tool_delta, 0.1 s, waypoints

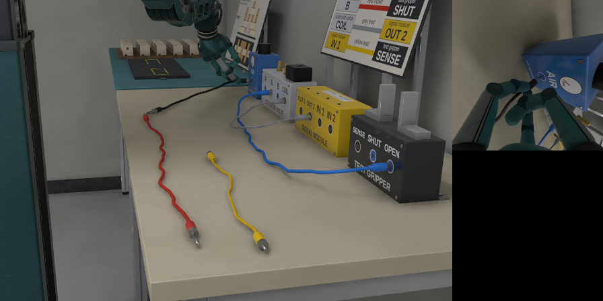R 37 267 1628, 60 79 7, 64 -43 -64, 12, tips 0 -6 147, -19 -11 99, -14 8 151. Base. Camera 1145, 0 29 96, 100 -1 0

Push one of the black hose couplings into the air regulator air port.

R510510510499501501488t500510494i500500500m510495496 B500500500
